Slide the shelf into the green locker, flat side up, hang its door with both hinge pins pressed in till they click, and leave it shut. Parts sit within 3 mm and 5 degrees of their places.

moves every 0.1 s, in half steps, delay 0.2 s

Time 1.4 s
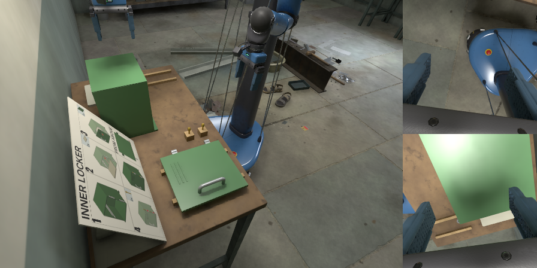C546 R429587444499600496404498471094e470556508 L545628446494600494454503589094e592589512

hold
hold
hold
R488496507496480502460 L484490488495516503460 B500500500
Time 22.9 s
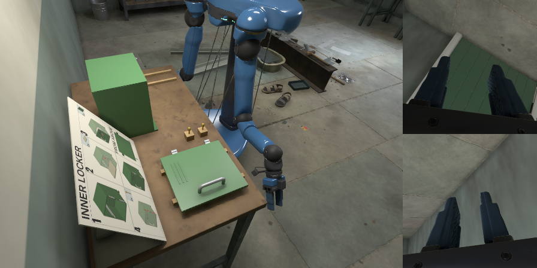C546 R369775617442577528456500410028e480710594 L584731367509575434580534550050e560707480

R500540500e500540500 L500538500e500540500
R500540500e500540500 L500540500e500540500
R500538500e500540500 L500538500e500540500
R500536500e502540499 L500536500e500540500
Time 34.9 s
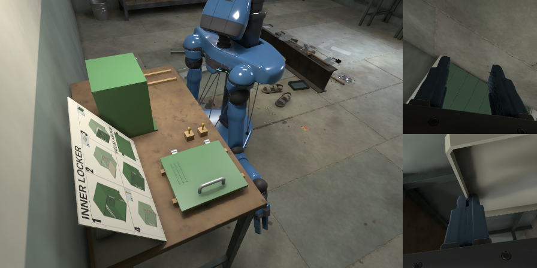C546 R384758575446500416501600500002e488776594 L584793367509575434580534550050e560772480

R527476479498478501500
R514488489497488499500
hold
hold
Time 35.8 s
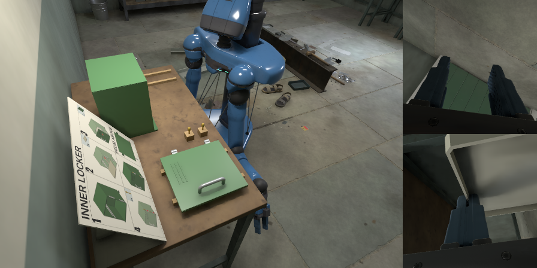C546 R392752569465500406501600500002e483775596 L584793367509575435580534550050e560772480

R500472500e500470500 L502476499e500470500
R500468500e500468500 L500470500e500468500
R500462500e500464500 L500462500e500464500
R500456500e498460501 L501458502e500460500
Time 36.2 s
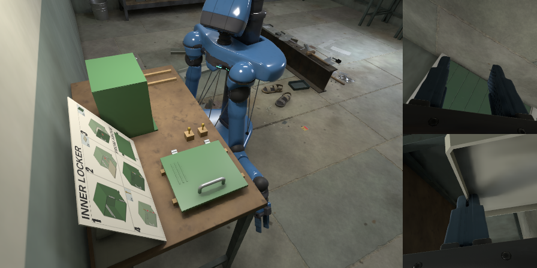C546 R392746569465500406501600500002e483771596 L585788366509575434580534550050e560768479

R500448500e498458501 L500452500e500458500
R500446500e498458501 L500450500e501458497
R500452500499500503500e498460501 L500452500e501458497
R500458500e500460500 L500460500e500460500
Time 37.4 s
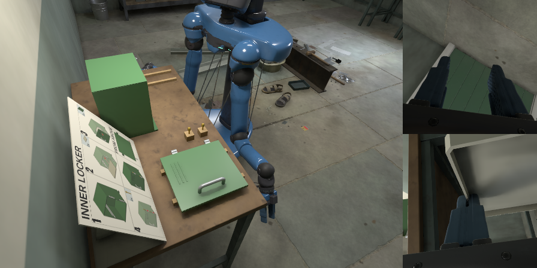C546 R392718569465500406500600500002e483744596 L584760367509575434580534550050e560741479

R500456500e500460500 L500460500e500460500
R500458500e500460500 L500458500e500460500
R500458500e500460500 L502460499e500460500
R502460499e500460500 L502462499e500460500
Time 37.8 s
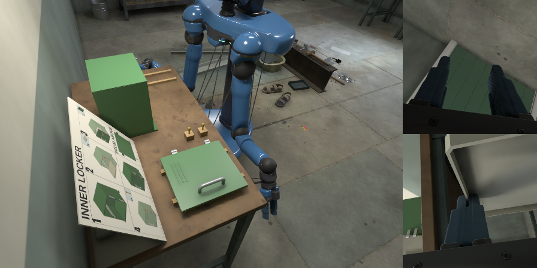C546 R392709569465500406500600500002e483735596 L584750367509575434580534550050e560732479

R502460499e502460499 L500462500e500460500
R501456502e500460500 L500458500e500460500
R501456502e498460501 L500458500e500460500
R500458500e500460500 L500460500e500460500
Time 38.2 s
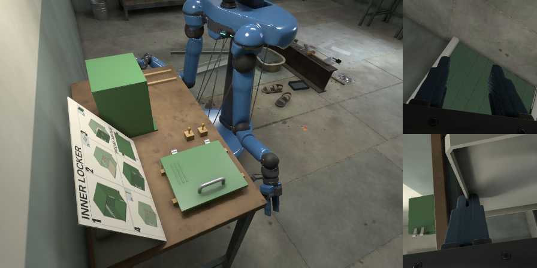C546 R392700569465500406500600500002e483726596 L584742367509575435580534550050e560723479

R500460500e500460500 L500462500e500460500
R500456500e500460500 L500460500e500460500
R502456499e500460500 L500460500e500460500
R502456499e500460500 L500458500e500460500
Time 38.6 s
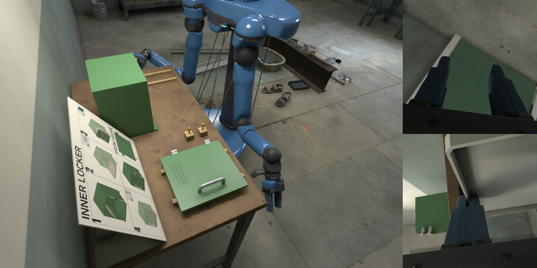C546 R392691569465500406500600500002e483717596 L584733367509575434580534550050e560714479

R500460500e500460500 L501460502e500460500
R500458500e500460500 L503460501e500460500
R501456502e500460500 L502460499e500460500
R501456502e500460500 L500460500e500460500
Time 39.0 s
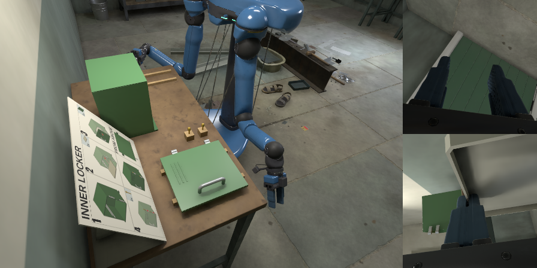C546 R392682569465500406500600500002e483708596 L584724367509575434580534550050e560705479

R500458500e500460500 L500460500e500460500
R502458499e500460500 L500460500e500460500
R502460499e500460500 L500462500e500460500
R500460500e500460500 L500462500e500460500
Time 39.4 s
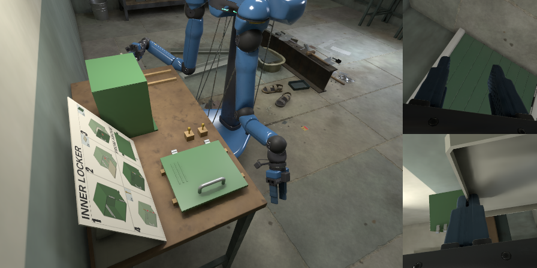C546 R392673569465500406500600500002e483700596 L584715367509575434580534550050e560696479

R500458500e500460500 L500460500e500460500
R500458500e500460500 L500460500e500460500
R501456502e500460500 L500458500e500460500
R503456501e500460500 L503460501e500460500
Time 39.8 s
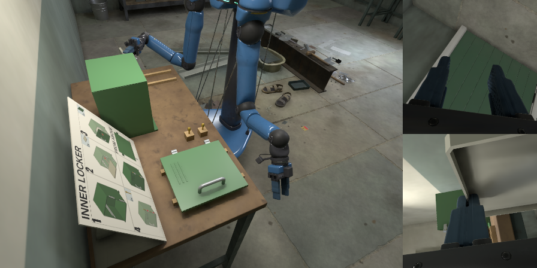C546 R392664569465500406500600500002e483691596 L584706367509575434580534550050e560687479

R502462499e502460499 L503464501e501460502
R500470500e503460498 L500470500e499460503
R500476500e502468499 L500478500e499468503
R500482500e500480500 L500484500e500480500
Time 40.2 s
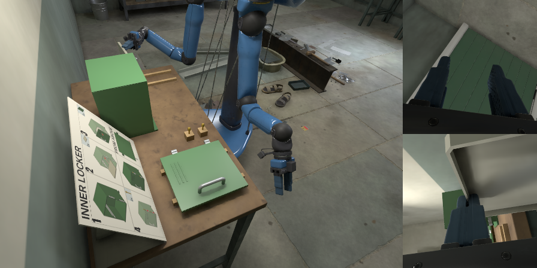C546 R392656569465500406500600500002e483682596 L585698367509575434580534550050e560678479

R500486500e500492500 L500490500e500492500
hold
hold
hold
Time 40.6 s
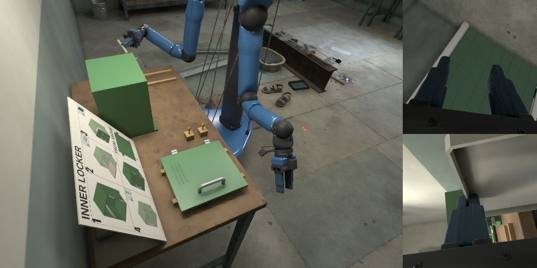C546 R392653569465500406500600500002e483677596 L584695367509575434580534550050e560673480

R503492501 L500494500
R503484501e500486500 L501484502e500486500
R500472500e500470500 L503474501e500472500
R500460500e500462500 L502464499e500462500
R502452499e498460501 L500454500e501460497
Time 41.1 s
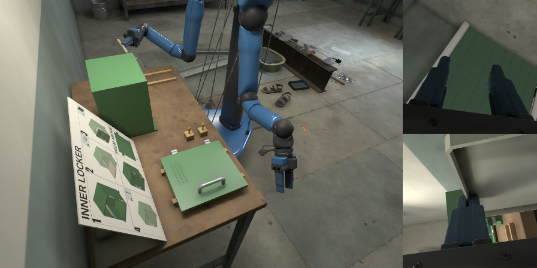C546 R392652569465500406500600500002e483676596 L584693367509575435580534550050e560672479

R500446500e497460502 L500448500e501458497
R500452500e498460501 L500454500e501460497
R501458502e500460500 L500458500e500460500
R503458501e500460500 L500460500e500460500
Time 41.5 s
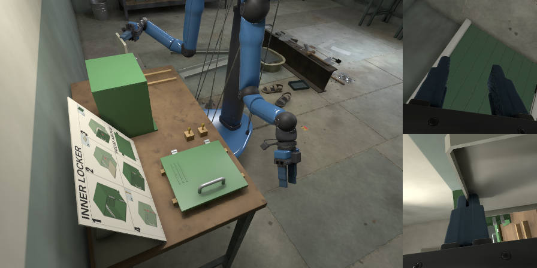C546 R392642569465500406500600500002e483667596 L584683367509575434580534550050e560663479

R502456499e500460500 L503460501e500460500
R500458500e500460500 L503462501e500460500
R500458500e500460500 L500462500e500460500
R500458500e500460500 L500460500e500460500
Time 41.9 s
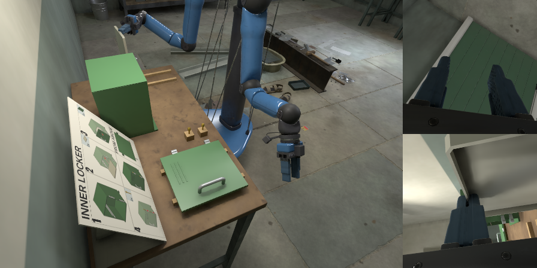C546 R392633569465500406500600500002e483658596 L584674367509575434580534550050e560655479

R502458499e500460500 L500460500e500460500
R503456501e500460500 L500458500e500460500
R501458502e500460500 L500460500e500460500
R500458500e500460500 L502460499e500460500
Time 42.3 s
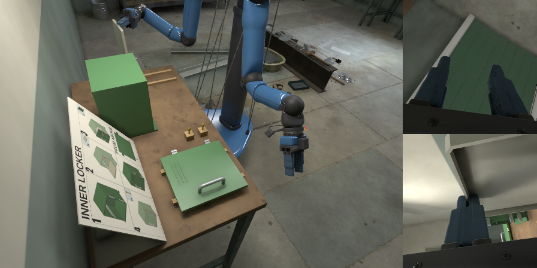C546 R392624569465500406500600500002e483649596 L584665367509575434580534550050e560646479

R500460500e500460500 L503460501e500460500
R502460499e500460500 L501462502e500460500
R502466499e502460499 L500468500e499460503
R500476500e503468498 L500478500e499468503
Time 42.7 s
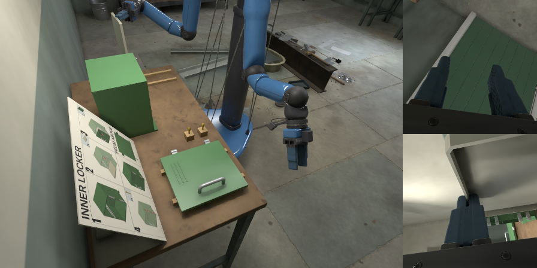C546 R392615569465500406500600500002e483640596 L584656367509575434580534550050e560637479

R501488502
hold
hold
hold
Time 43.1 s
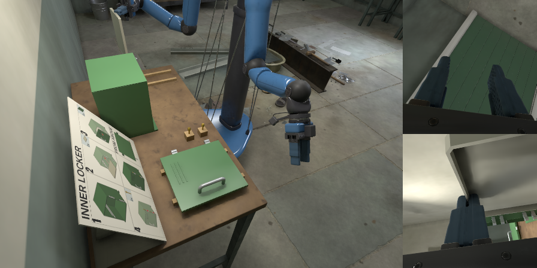C546 R392610569465500406500600500002e483633596 L584652367509575434580534550050e560630480

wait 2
B499504501
B498512503
B496521506
B494530508
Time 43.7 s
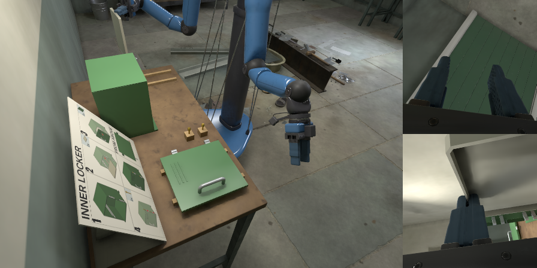C546 R392610569465500406500600500002e484634596 L585651367510575434580534550050e561630479

B493537510
B492542512
B491545513
B491547512
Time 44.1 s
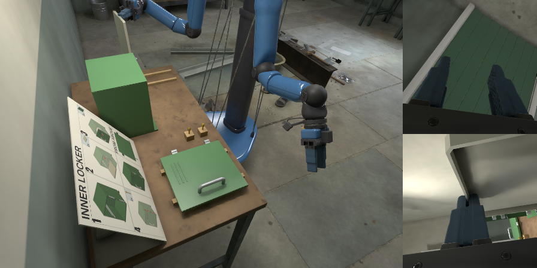C546 R401610556468500405500600500002e492634585 L598651359511575435578534552050e572630471

B491546512
B491544512
B492540512
B493535510
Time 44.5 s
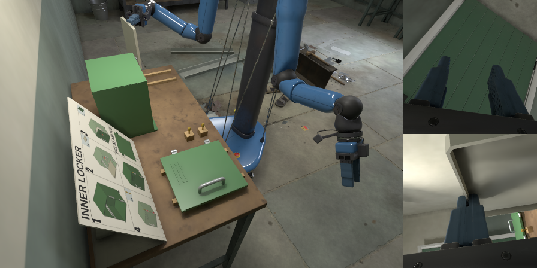C546 R417610536471500404500600500002e506634569 L622652347514575435576534555050e590630458

B495527508
B497519505
B498510503
hold
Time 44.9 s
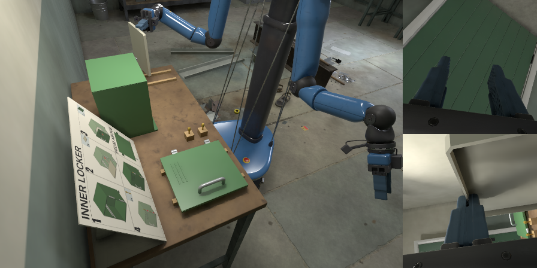C546 R430610521474500403500600500002e518634557 L640652338515575436574534558050e605630448

hold
hold
hold
hold
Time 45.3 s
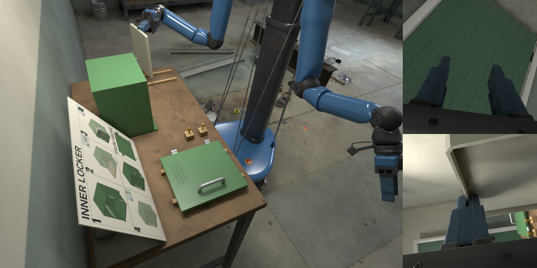C546 R431610519475500403500600500002e520634555 L643652337516575436574534558050e608630447

R517496479500494500500 L493486486489498494500
R529496462500490500500 L483466473475496485500
R537496452498488501500 L466444465462496480500
R540496448498486501500 L451428461452498478500
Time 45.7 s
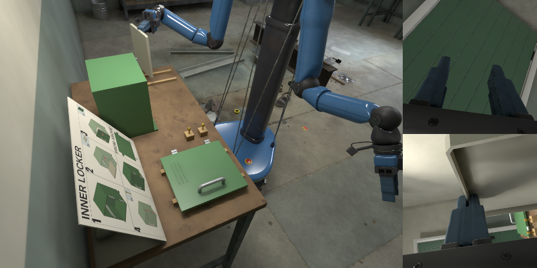C546 R432610518477500403500600500002e520634555 L642650336518572433574535557050e607631448

R543496447500484500500 L438420467448502478500
R543494447500484500500 L429418476449508480500
R543494445498484501500 L421418486452512483500
R543492447498486501500 L415422493456516487500
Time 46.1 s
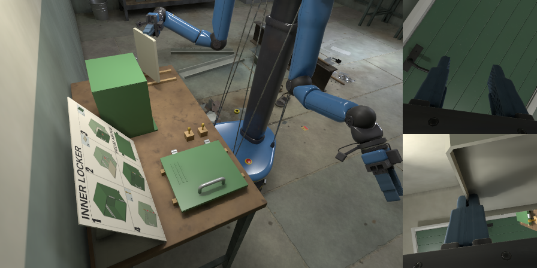C546 R441610506487500401500600500002e524634553 L632636328528543414580539546050e602632454

R544490448500486500500 L410426502457520489500
R544490448501486502500 L408432512460522490500
R544488448501488502500 L406438520464524490500
R544486448500490500500 L404444525467526491500
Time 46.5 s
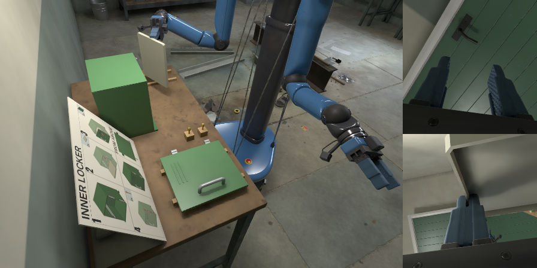C546 R451609494498500400501600500002e528634553 L613619326521509403588542522050e599634461

R545484450498492501500 L404450531468528493500
R545484450498492501500 L402454537470530492500
R544480453500492500500 L399456545470532492500
R545478455500494500500 L397460553471534494500
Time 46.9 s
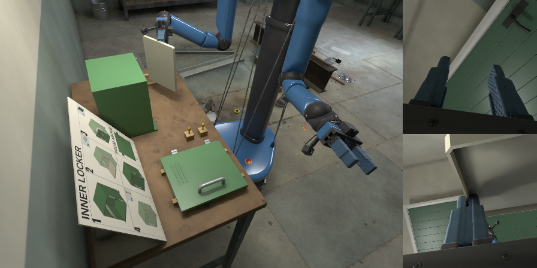C546 R461606482506500400500600500002e531634553 L592606332501483402592538495050e598634467

R545478455498496501500 L400474555477534493500
R545476455498496501500 L405488556483534492500
R545474455500496500500 L406492559485534492500
R545474455500496500500 L410494566485536492500
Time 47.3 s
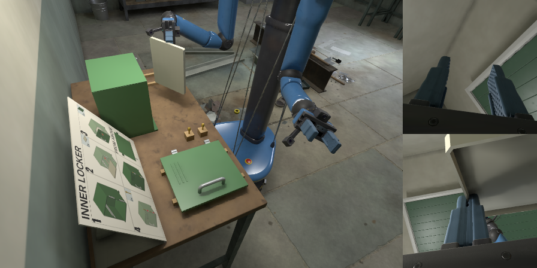C546 R471602471511500401500600500002e533634555 L570598342477464410589529465050e599634472

R543474456498496501500 L412496572485538492500
R542476458498496501500 L414502576486538493500
R538478463500496500500 L418506580488538493500
R530482470 L424510582489538492500
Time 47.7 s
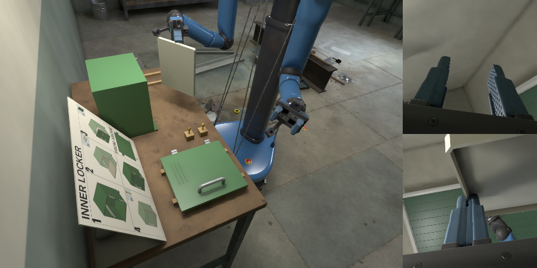C546 R481597461514500401500600500002e533634556 L549596357452456424578518440050e600634477

R517488483 L428514587491538491500
L431518589490538489500
R501496502 L438522593492540488500
L443526595495540489500
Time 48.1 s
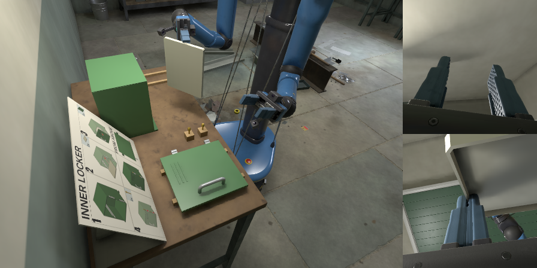C546 R487594454516501401500600501002e531634556 L532598375430455445558508419050e603634481

L448530597497540488500
R500498500 L455534598496540486500
L462536599496540486500
L469538603498540486500
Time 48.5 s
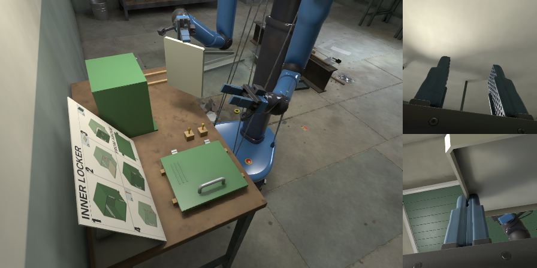C546 R487594455516501401500600501002e531634556 L518604396414459470532501405050e605633485

L474540605500540485500
L480542604501540484500
L489544600500540482500
L496542595499538483500
